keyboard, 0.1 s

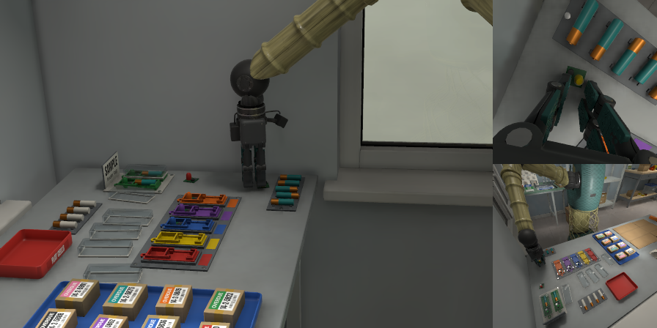R -7 628 1592, 0 100 0, 9 0 -100, 24. Base. Camera 655, -1 35 94, 100 4 0

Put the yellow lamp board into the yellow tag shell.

> x24
